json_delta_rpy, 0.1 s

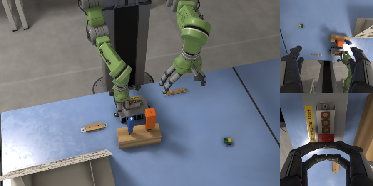R 442 -157 73, 0 0 -100, 100 0 0, 3, tips 18 -10 131, 18 9 131, -18 7 130, -18 -7 130. L 625 29 419, 0 0 -100, 0 -100 0, 126, tips 18 74 147, 18 -74 147, -18 -74 147, -18 74 147. Base. Camera 1252 -358 1319, -56 20 -81, 28 96 5

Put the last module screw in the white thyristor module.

{"right": {"position": {"x": -0.4, "y": 0.0, "z": -0.8}, "grip": 0.00}}
